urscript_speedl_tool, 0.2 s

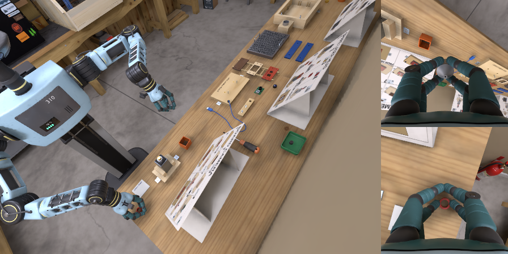R -377 838 148, 41 90 -16, -35 0 -94, 0, tips 19 -7 131, 19 5 131, -19 17 131, -19 -17 131. L -220 668 571, 38 91 -14, 18 7 98, 3, tips 19 11 130, 19 -9 130, -19 -7 130, -19 9 130. Base. Camera 861, -15 82 55, 98 18 0

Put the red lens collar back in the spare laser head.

speedl(in_tool([0.000, 0.000, 0.000, 0.00, 0.00, 0.00]), a=5) # right
rq_move(255) # right
set_thumb([0.000, 0.005, -0.004]) # right
set_index([0.000, -0.005, -0.006]) # right
set_middle([0.000, -0.010, -0.004]) # right
set_ring([0.000, 0.008, -0.003]) # right
speedl(in_tool([0.000, 0.000, 0.000, 0.00, 0.00, 0.00]), a=5) # left
rq_move(255) # left
set_thumb([0.000, 0.000, 0.000]) # left
set_index([0.000, 0.000, 0.000]) # left
set_middle([0.000, 0.000, 0.000]) # left
set_ring([0.000, 0.000, 0.000]) # left
set_base([0.000, 0.000, 0.00])
